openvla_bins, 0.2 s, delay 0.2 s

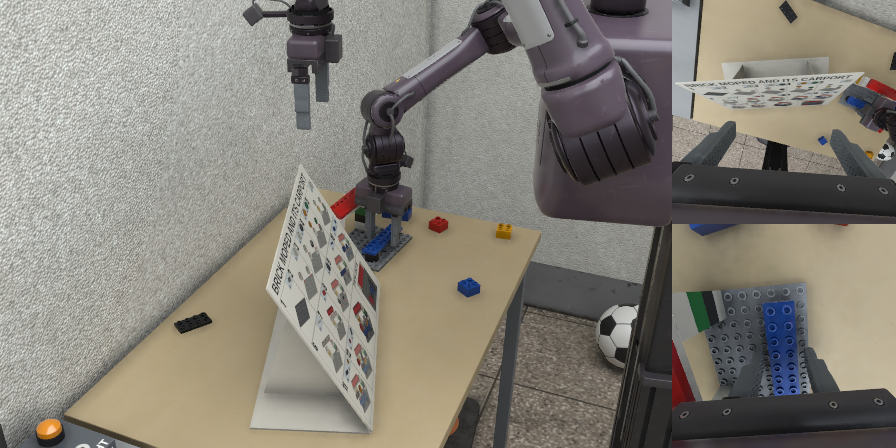R 100 26 1736, 1 87 49, 86 24 -45, 46. L -35 -182 1274, 2 88 48, 22 -47 85, 110. Base. Camera 902, -1 -87 -48

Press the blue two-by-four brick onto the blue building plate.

128 127 127 128 128 128 113 128 128 128 128 128 128 255 128 128 128
